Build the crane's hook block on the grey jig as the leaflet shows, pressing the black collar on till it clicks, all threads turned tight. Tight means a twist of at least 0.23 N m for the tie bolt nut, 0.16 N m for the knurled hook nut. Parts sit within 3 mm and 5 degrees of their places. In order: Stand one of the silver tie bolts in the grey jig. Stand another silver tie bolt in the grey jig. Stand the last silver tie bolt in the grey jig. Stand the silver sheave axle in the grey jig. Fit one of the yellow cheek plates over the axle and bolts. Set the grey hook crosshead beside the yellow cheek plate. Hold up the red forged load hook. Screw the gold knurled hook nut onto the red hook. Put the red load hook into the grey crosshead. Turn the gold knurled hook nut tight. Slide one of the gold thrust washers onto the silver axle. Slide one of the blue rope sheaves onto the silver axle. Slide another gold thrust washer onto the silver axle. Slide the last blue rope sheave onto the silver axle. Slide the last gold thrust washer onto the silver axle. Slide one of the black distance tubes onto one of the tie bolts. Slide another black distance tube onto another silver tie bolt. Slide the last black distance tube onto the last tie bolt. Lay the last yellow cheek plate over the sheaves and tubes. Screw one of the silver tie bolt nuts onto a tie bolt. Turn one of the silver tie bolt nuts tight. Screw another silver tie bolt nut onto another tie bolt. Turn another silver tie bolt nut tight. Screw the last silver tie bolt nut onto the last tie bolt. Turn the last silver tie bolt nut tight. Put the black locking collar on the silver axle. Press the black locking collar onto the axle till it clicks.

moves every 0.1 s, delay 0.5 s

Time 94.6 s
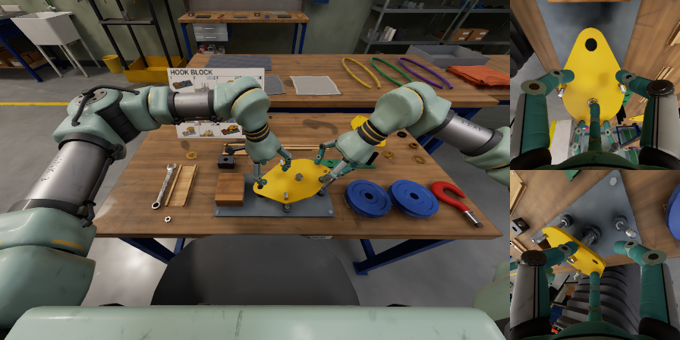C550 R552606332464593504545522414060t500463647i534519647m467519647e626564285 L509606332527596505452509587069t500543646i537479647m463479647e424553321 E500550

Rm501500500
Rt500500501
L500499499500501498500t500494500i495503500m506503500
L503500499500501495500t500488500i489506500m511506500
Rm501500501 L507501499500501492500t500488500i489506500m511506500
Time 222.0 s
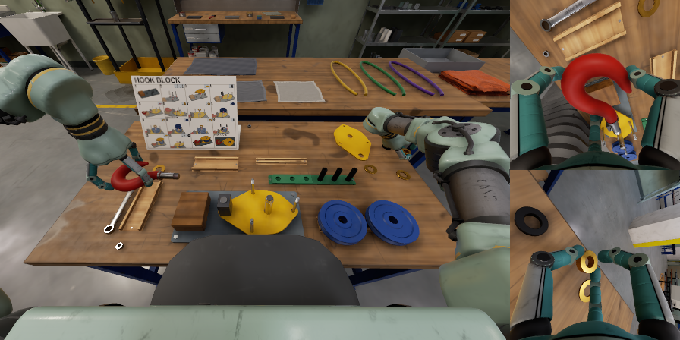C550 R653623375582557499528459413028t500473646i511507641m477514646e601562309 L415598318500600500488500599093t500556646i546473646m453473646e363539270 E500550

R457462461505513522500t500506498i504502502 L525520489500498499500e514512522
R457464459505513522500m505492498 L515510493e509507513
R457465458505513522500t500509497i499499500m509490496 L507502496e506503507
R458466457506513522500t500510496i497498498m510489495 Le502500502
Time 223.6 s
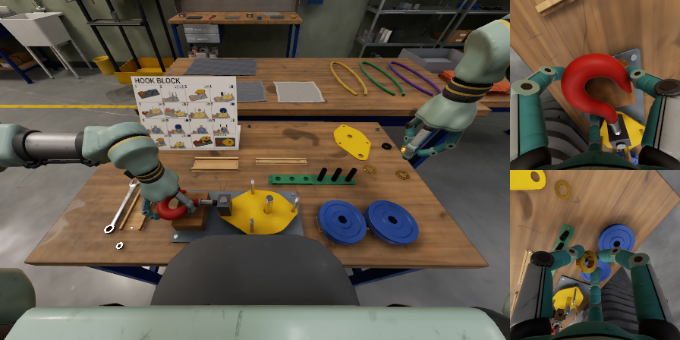C550 R603584330506600498500498400029t500473646i513507642m477514647e633537270 L437620310500600500483500598093t500556646i546473646m453473646e371548287 E500550

Rt500511496i499499500m511486494
hold
R500498499 L499496499
R500499500
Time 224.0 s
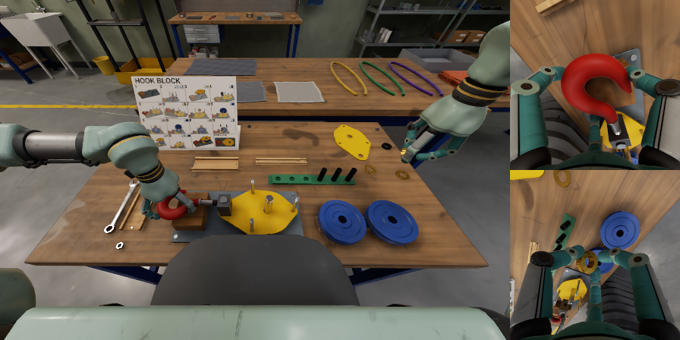C550 R600582326500600500497500400028t500474646i512507641m477514646e635539267 L437620310500600500483500598093t500556646i546473646m453473646e371548287 E500550

Rt500509497i501501501m509488495 Lt500453487i447535471
Ri502502501m508488495 L499496499
R499498499t500508497i503502501m507489496
Rm506489496
Ri502501501 L500496498
Rt500510497i499499500m509488495
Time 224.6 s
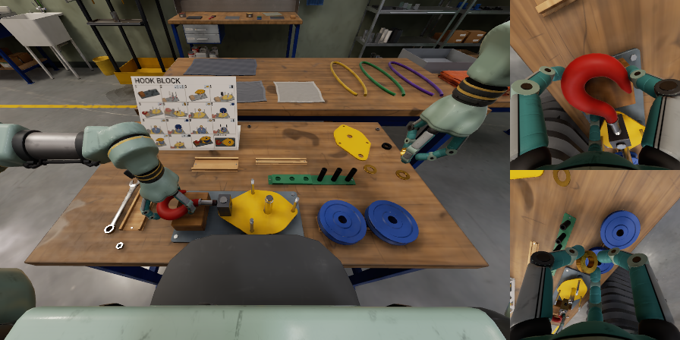C550 R600582326500600500497500400028t500474646i511506641m477514646e635539267 L437620310500600500483500598093t500556646i546473646m453473646e371548287 E500550

Rt500511496i497498499m511487494 L500498498
Ri497498498 L499501498
Rt500510496 L499503499499500499500
Rt500509497i501501500m509488495 L499503499
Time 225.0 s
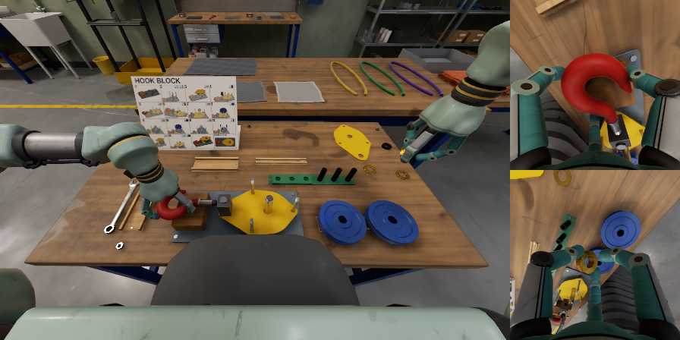C550 R600582326500600500497500400030t500473646i514508643m477514647e635539267 L437620310500600500483500598093t500556646i546473646m453473646e371548287 E500550

Ri502501501m508489495 L499503499
L500503498
Rm509489495
hold
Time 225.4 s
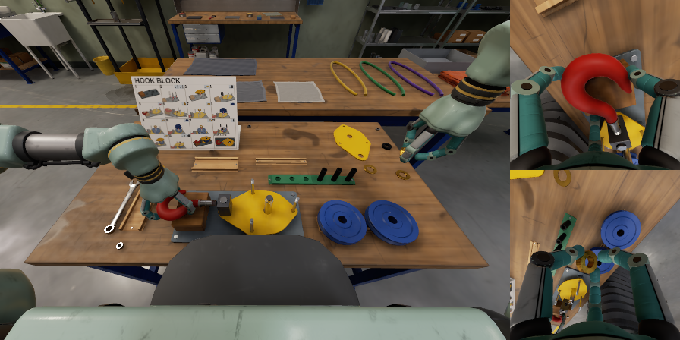C550 R600582326500600500497500400028t500474646i511507642m477514647e635539267 L436621310500600500483500598093t500556646i546473646m453473646e371548287 E500550

L503497499
Ri499500500m510488495 L506496499
L508496499
L509496499
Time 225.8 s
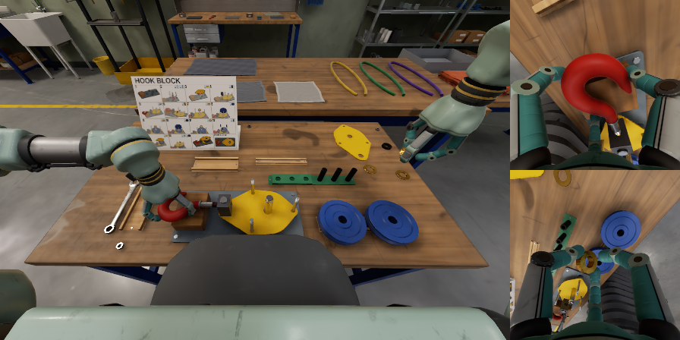C550 R600582326500600500497500400029t500473646i513507642m477514646e635539267 L436623309501600499483501598093t500556646i546473646m453473646e371550287 E500550

L510496498
Ri501500501m508489496 L511496498
L513496498
Rt500508497i502501500m507490496 L516496499
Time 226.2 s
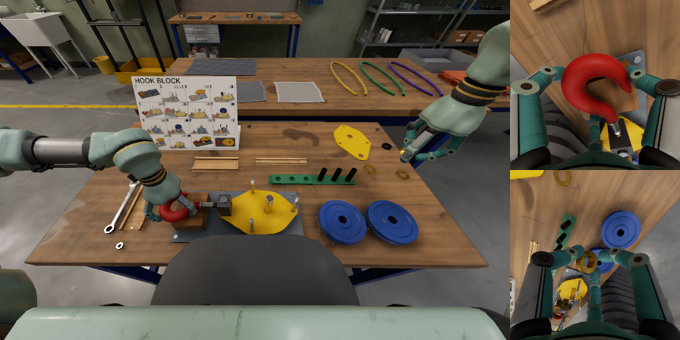C550 R600582327500600500497500400029t500473646i513507642m477514646e635539267 L437624310501600499482501598093t500556646i546473646m453473646e371550288 E500550

Ri502501500 L518496499
Rt500507498i503502501m506491497 L518496499
Rt500508497i501500500m508490496 L513496499
Rt500510497i498499499m510488495
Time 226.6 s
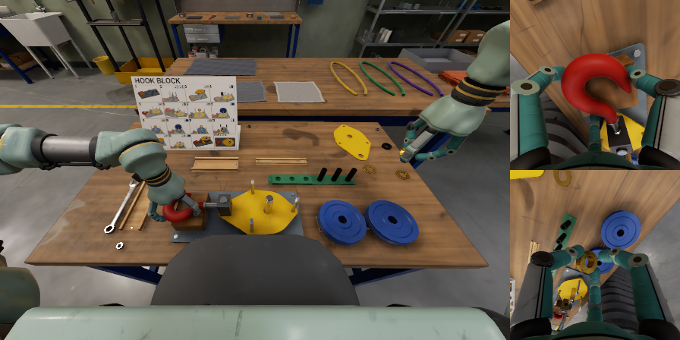C550 R600582326500600500497500400029t500473646i513507643m477514647e635539267 L440624309501600499482501598093t500556646i546473646m453473646e374550290 E500550

hold
hold
hold
R487502497500498500500t500508497i502501501m507490496
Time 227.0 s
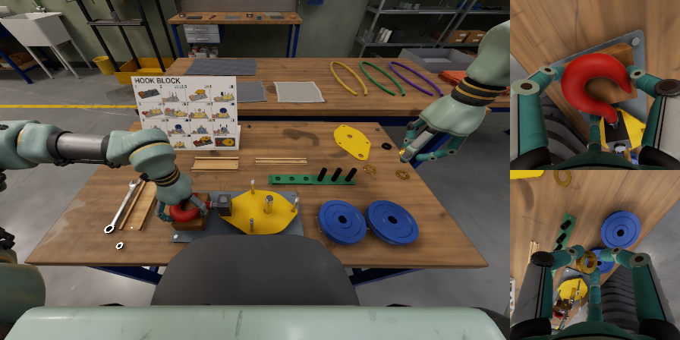C550 R600582326500600500497500400031t500473646i515509643m476514647e635539267 L446624309501600499482501598093t500556646i546473646m453473646e377551295 E500550

R473507495500496500500t500507498m506491497
R453510493500494500500t500506498i503502502
R440511491500492500500m505492497
R430510490500491500500t500506498i502501501
R427510489500490501500t500505498i502501501m505493498
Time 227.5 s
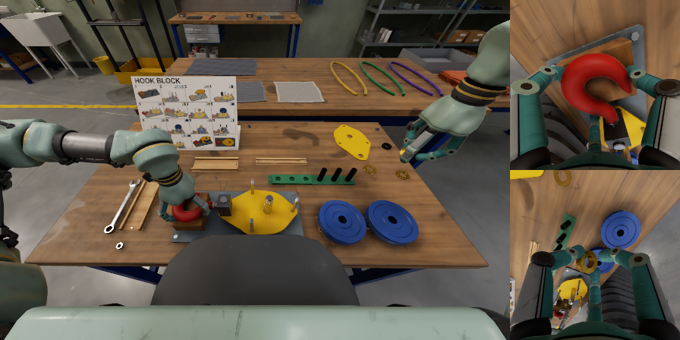C550 R600582326500600500497500400030t500474647i513508642m477514647e635539267 L447624309501600499483501598093t500556646i546473646m453473646e379551296 E500550

R425510489500490501500
R425510488500489501500 L500496498
R426510488500489501500t500506498m506492497
R426510488500489501500t500507497i499499499m507492496
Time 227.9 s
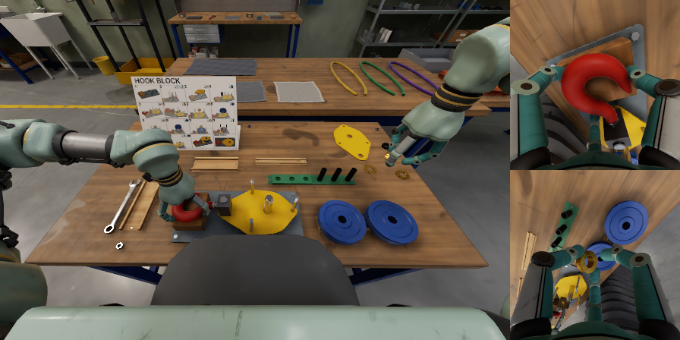C550 R589585325500600500502500400032t500473647i515509644m476514647e633539272 L447624310501600499483501598093t500556646i546473646m453473646e379551296 E500550

R426510488500490501500
R426511488500490500500m507492496
R426512489500490500500t500509497i496498498m511489495
R426512489500490501500t500511496i494497497m512488494
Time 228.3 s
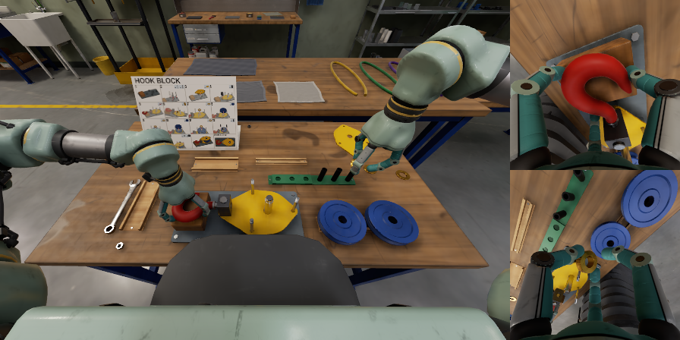C550 R566589322501600500513500401034t500473647i517510645m476514647e625539285 L447624309501600499483501598093t500556646i546473646m453473646e379551296 E500550

R427513489500490501500m513488494
R427514489500490501500m512488494
R428516489500489501500m511487494
R429519489501489501500i501500501m509487495
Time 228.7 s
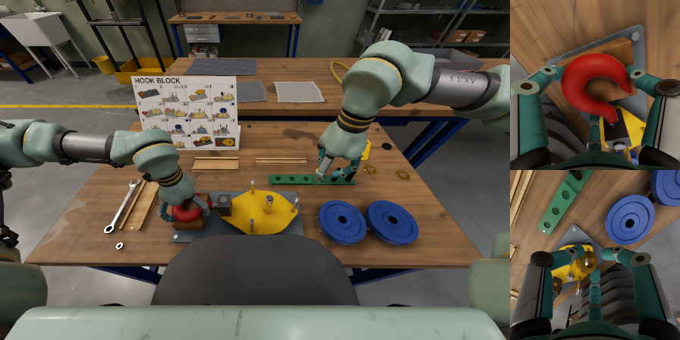C550 R543593319501600500524500403032t500473646i516509644m476514647e610539301 L447624309501600499483501598093t500556646i546473646m453473646e379551296 E500550

R431523489501490501500t500510497m508487495
R436526490501490501500t500509497i502501501m507487495 L501496499
R449529491500492500500i502501501m506488496
R464527493500493501500t500508497i503502501m505489496
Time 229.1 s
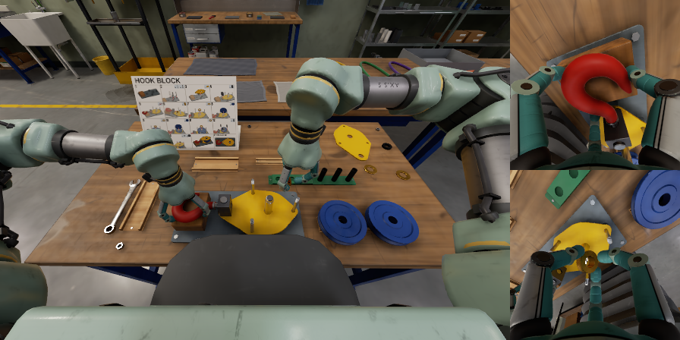C550 R520597316501600500535500406027t500474646i511507641m479515646e589541315 L447624309501600499483501598093t500556646i546473646m453473646e379551296 E500550

R481520496t500507498m505490497
R492510498
Rt500509497i499500500m509489496
Rm509489495
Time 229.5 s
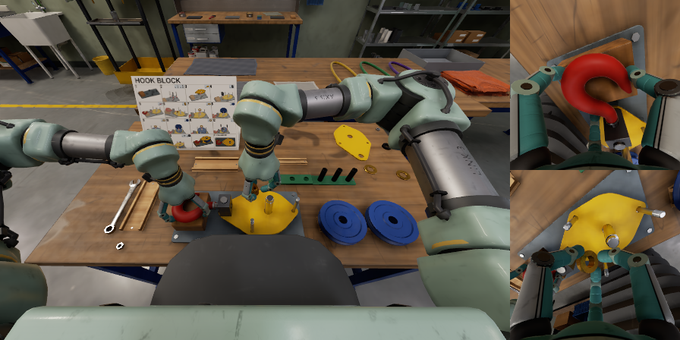C550 R498604313500600500545500411028t500473646i512507642m478514646e567546322 L447624309501600499483501598093t500556646i546473646m453473646e380551296 E500550

hold
Rm508490496
Rt500508497i501500500m507490496
Rm507491496
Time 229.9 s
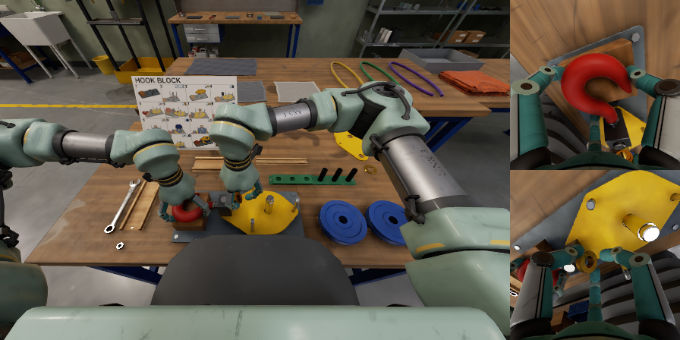C550 R488612311500600500550500414031t500473647i514508643m476513647e557550323 L447624309501600499482501598093t500556646i546473646m453473646e380551296 E500550

Ri502501501m506491497 Lm553535472
R502499499m507491496
Rt500509497i499500500m508490496
hold
hold
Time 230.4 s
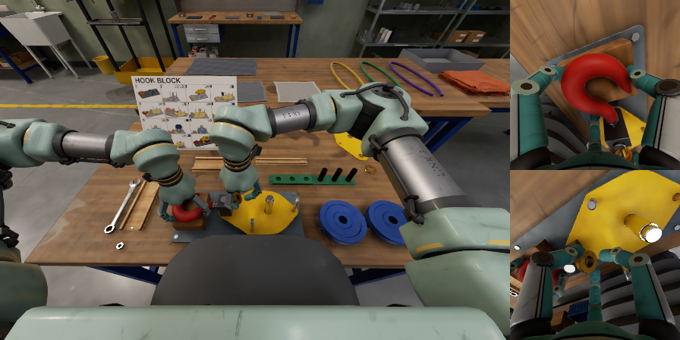C550 R488612311500600500550500414030t500473647i514508643m477513647e557551323 L447624309501600499483501598093t500556646i546473646m453473646e380551296 E500550

R501507499t500508497i501500500 Lt500455489i449533474m551534475
R500516499t500507498m506491497 Lt500462493i456530481m544531482
R499523499t500506498i503501501m506492497 Lt500469496i463526487m537527488
R498522498m505493497 Lt500476498i471522492m528522493
R496516498t500505498i502502501 Lt500483500i480516496m520516497
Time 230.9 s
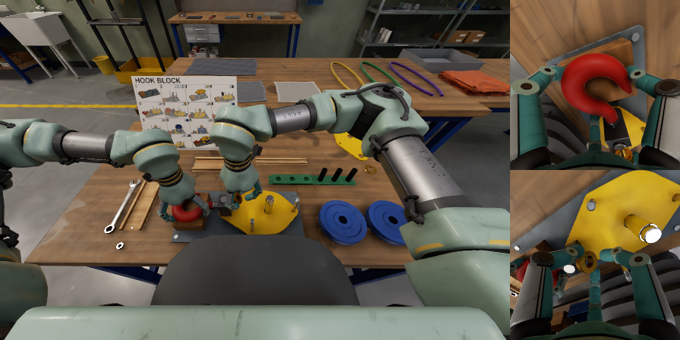C550 R488612311500600500550500414031t500473646i514508643m476514647e557551323 L447624309501600499483501598093t500556646i546473646m453473646e380551296 E500550

R494509499i502501501m505493498 Lt500489501i487510499m511511499
R493506499m505494498 Lt500491500i490507499m509509499
R493505499 Lt500492500i492505499m507507499
R493505499m504493498 L501497499499500499500t500492500i493505500m507506500
